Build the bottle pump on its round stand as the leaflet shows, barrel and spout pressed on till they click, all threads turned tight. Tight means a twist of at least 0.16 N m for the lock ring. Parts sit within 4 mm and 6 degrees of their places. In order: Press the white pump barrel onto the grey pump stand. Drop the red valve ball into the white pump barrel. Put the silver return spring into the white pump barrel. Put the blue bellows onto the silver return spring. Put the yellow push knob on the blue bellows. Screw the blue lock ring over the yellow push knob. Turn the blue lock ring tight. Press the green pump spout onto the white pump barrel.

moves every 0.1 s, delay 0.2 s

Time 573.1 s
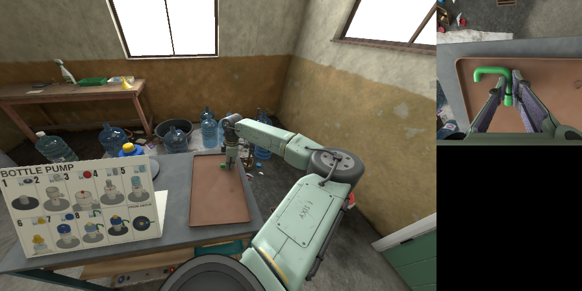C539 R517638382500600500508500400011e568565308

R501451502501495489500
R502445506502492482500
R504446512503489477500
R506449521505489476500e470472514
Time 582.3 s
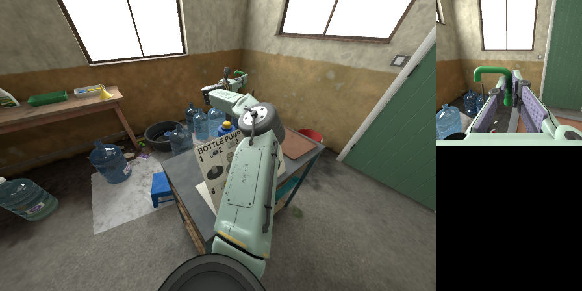C539 R534555457567493574574500433011e527548329

B491541487
B491541487
B492540487
B492539487
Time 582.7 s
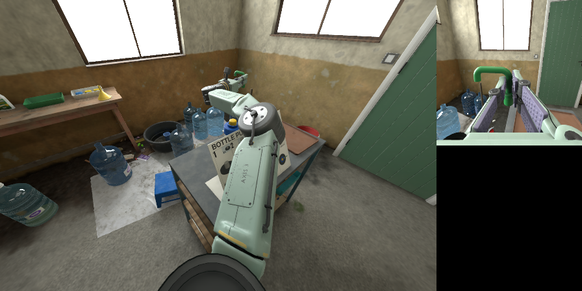C539 R534555457567493574574500433011e527548329

B492538487
B492537488
B493536488
B493535488
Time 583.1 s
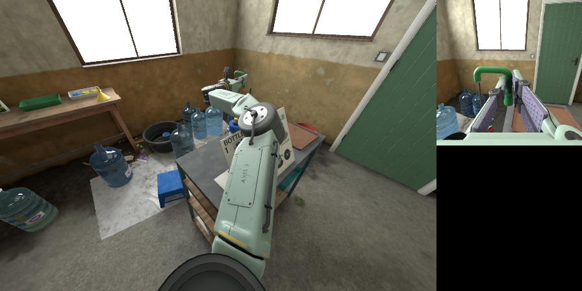C539 R534555457567493574574500433011e529548330

B493534488
B493533489
B493532490
B493530491
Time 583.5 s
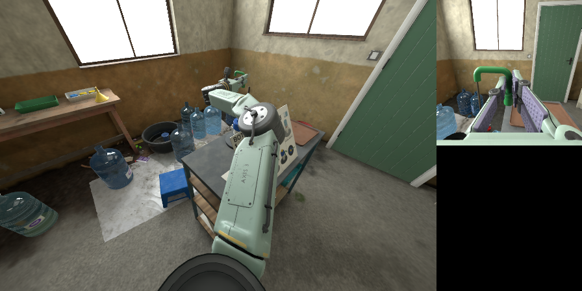C539 R534555457567493574574500433011e529548330

B493529490
B494528490
B495527491
B495526492
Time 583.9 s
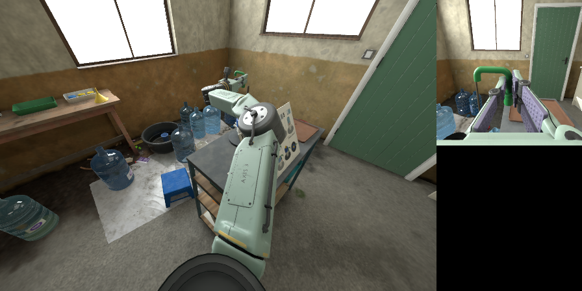C539 R534555457567493574574500432011e529548330

B495525492
B495523493
B495521493
B495519493
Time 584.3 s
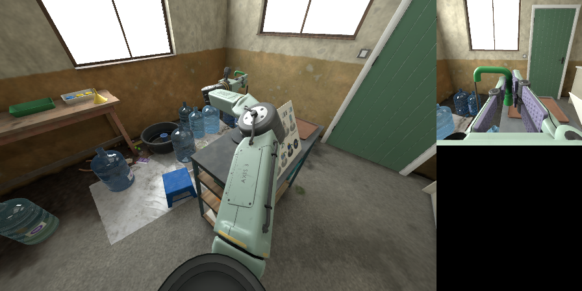C539 R534555457567493574574500433011e529548330

B496518494
B496517495
B497515495
B497513495
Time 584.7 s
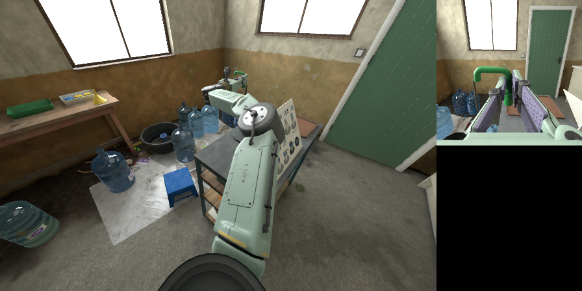C539 R534555457567493574574500432011e528548329

B498512496
B498511497
B498509497
B498507497
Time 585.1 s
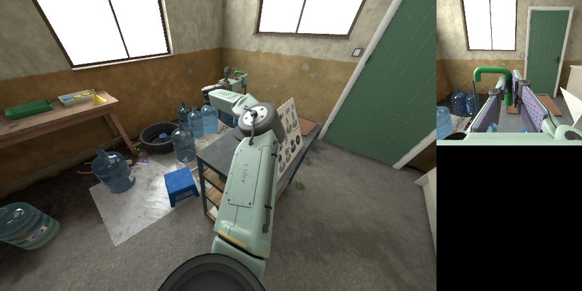C539 R534555457567493574574500432011e529548330

B499506498
B499504499
hold
hold
